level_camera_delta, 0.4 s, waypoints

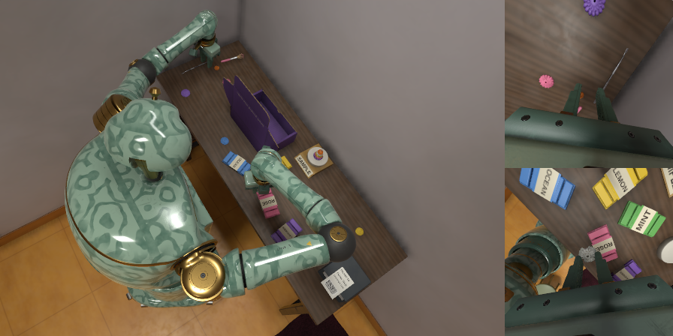R 112 1090 402, 1 100 1, 99 -1 13, 23. L -97 1133 970, -3 100 2, -71 -4 70, 28. Base. Camera 1200, 7 91 40, 100 -8 0

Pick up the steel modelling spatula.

R500500500500500500494 L505532538502526502500 B500500500
